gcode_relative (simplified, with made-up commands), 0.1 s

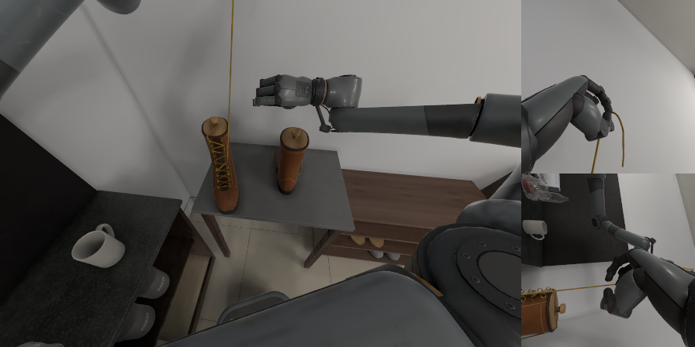R 561 -136 397, 64 67 -37, -44 72 53, 4, tips 17 32 108, 25 61 109, 6 44 75, -13 40 67. L 581 -118 684, -4 -98 -19, -52 18 -83, 0, tips 17 -39 108, 24 -50 108, 6 -44 65, -13 -42 58. Base. Camera 125 -21 629, 62 -17 -76, -27 -96 0

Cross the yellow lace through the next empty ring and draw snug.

T2 G91 G1 X0.0 Y0.0 Z0.0 A0.0 B0.0 C0.0 S0.1
